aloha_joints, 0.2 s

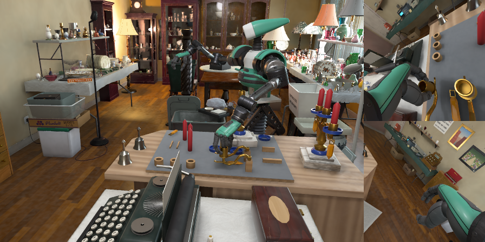R joints 65 69 -43 123 62 -72 39, 500 -231 321, 26 5 -97, 95 17 26, 40, tips 15 19 124, 24 74 125, 6 74 126, -10 40 65, -21 39 60. L joints 88 75 -105 41 120 -45 -33, 462 725 105, -4 5 -100, -98 -21 3, 25, tips 16 -25 124, 23 -65 125, 7 -65 125, -10 -41 57, -21 -40 52. Torso joints 348. Base. Camera 837 1779 609, -17 -93 -32, -98 18 0
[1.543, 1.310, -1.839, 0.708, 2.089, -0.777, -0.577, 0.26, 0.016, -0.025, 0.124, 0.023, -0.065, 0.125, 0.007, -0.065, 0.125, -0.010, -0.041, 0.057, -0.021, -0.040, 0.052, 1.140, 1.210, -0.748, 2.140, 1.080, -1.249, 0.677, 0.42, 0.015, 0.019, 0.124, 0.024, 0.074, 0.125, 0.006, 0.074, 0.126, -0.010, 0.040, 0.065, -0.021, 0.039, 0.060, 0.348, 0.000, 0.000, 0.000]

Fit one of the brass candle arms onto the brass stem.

[1.567, 1.321, -1.837, 0.726, 2.058, -0.791, -0.559, 0.10, 0.018, -0.052, 0.115, 0.022, -0.054, 0.122, 0.006, -0.054, 0.120, -0.011, -0.042, 0.056, -0.021, -0.041, 0.051, 1.139, 1.211, -0.748, 2.139, 1.081, -1.248, 0.676, 0.42, 0.015, 0.019, 0.124, 0.024, 0.075, 0.125, 0.006, 0.075, 0.126, -0.010, 0.040, 0.066, -0.021, 0.039, 0.060, 0.348, 0.000, 0.000, 0.000]
